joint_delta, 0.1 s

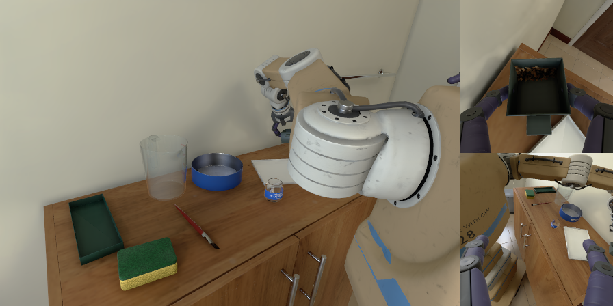R joints 107 40 -57 102 -64 52 164, 318 -68 327, -28 84 -47, 92 37 12, 126, tips 0 -74 146, 0 74 147. L joints 108 -3 122 39 67 -5 -49, 674 260 76, 54 -36 -77, -27 -93 25, 65, tips 0 43 146, 0 -39 146. Torso joints 362. Camera -250 362 383, 90 13 -41, 16 -99 5

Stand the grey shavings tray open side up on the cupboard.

L487476470529485451420485t500488498i500518497
